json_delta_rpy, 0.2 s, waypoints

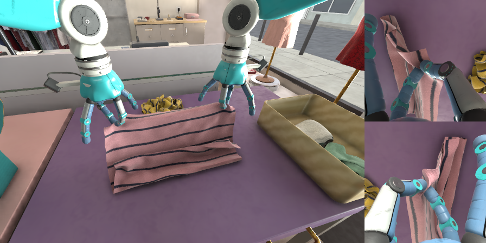R 504 -242 954, 0 0 -100, -71 70 0, 0, tips 0 -6 120, 75 0 122, 0 6 120, -75 0 122. L 505 62 955, 1 0 -100, 70 71 1, 0, tips 0 0 122, 75 0 122, 0 -12 121, -75 0 122. Base. Head -15 38. Camera 160 -22 1196, 76 -20 -62, -26 -97 0

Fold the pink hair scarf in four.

{"right": {"position": {"x": 0.0, "y": 0.2, "z": 42.5}, "rotation": {"roll": 0.0, "pitch": 0.2, "yaw": 0.0}, "thumb": {"thumb_x": 0.0, "thumb_y": 17.6, "thumb_z": -13.0}, "index": {"index_x": 0.6, "index_y": 0.0, "index_z": 0.1}, "middle": {"middle_x": 0.0, "middle_y": -24.8, "middle_z": -20.9}, "ring": {"ring_x": -0.6, "ring_y": 0.0, "ring_z": -0.6}}, "left": {"position": {"x": -0.3, "y": -0.7, "z": 42.5}, "rotation": {"roll": 0.0, "pitch": 0.1, "yaw": 0.0}, "thumb": {"thumb_x": 0.0, "thumb_y": -20.5, "thumb_z": -17.0}, "index": {"index_x": -0.1, "index_y": 0.0, "index_z": 0.0}, "middle": {"middle_x": 0.0, "middle_y": 30.2, "middle_z": -22.8}, "ring": {"ring_x": 0.3, "ring_y": 0.0, "ring_z": 0.1}}}
